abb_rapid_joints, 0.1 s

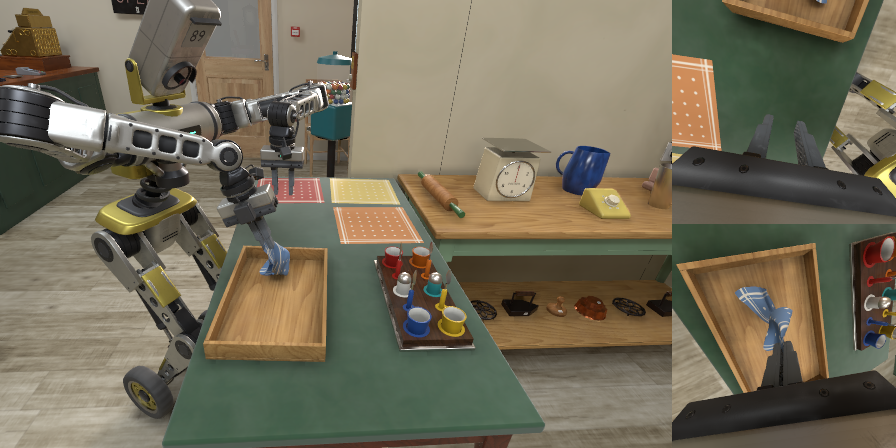R joints 125 41 -126 110 -83 53 -53, 482 -145 129, 33 17 -93, 83 43 37, 2. L joints 106 35 -94 117 104 -89 18, 360 98 143, 0 0 -100, -89 -45 0, 31. Torso joints 288. Base. Camera 909 -700 543, -38 80 -46, 89 45 4
T_ROB_R: MoveAbsJ [124.6,40.7,-125.6,110.3,-82.6,53.4,-52.8], vmax, fine, tool0;
T_ROB_R: g_MoveTo 1.8;
T_ROB_L: MoveAbsJ [106.4,35.4,-94.2,116.6,104.3,-88.9,17.6], vmax, fine, tool0;
T_ROB_L: g_MoveTo 30.9;
Set_torso [288.5];
Set_base [0.0,0.0,0.0];

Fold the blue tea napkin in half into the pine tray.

T_ROB_R: MoveAbsJ [121.9,44.5,-124.4,111.1,-86.7,53.0,-53.4], vmax, fine, tool0;
T_ROB_R: g_MoveTo 0.0;
